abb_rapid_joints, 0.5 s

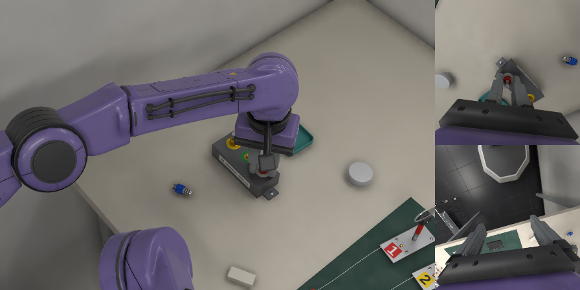R joints 140 26 69 115 105 94 -133, 357 -34 198, 0 0 -100, 0 100 0, 94. L joints 102 2 27 24 0 -93 80, 702 203 50, 5 0 -100, -68 73 -4, 22. Torso joints 637. Camera 220 -324 1021, 36 49 -79, 84 -55 4
T_ROB_R: MoveAbsJ [140.3,26.2,69.3,114.6,104.9,93.6,-132.7], vmax, fine, tool0;
T_ROB_R: g_MoveTo 94.0;
T_ROB_L: MoveAbsJ [101.9,1.9,27.0,23.8,0.5,-93.1,79.6], vmax, fine, tool0;
T_ROB_L: g_MoveTo 21.9;
Set_torso [636.7];

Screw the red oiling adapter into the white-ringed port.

T_ROB_L: MoveAbsJ [103.5,0.4,18.6,25.4,8.3,-91.0,139.6], vmax, fine, tool0;
